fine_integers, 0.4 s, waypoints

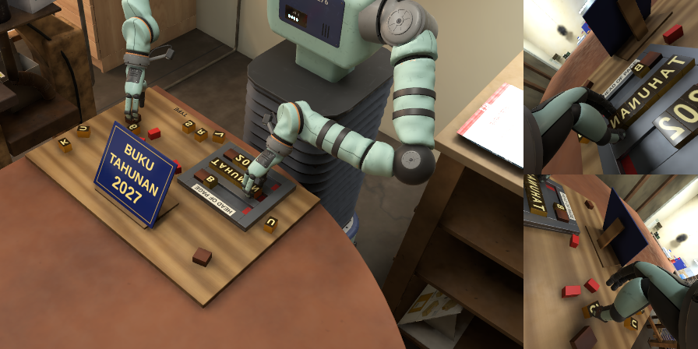R 429 -270 839, 0 0 -100, 87 50 0, 42, tips 13 12 105, 17 67 106, 4 67 105. L 385 101 789, 1 -3 -100, -100 2 -1, 29, tips 12 -18 104, 17 -60 105, 3 -60 105. Base. Camera 1137 648 1771, -58 -41 -71, -64 76 9
42920,-26969,83868,15709,27205,-17,4231,1312,1195,10457,1749,6675,10551,379,6697,10532,38487,10110,78878,21866,-22295,457,2948,1183,-1814,10445,1745,-6010,10528,320,-6034,10534,0,0,0

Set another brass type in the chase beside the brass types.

42884,-27037,83841,15760,27184,65,4256,1324,1170,10457,1746,6691,10551,382,6657,10528,38521,10184,80517,21840,-22273,409,4214,1234,-1265,10445,1746,-6739,10524,320,-6590,10533,3,59,-4
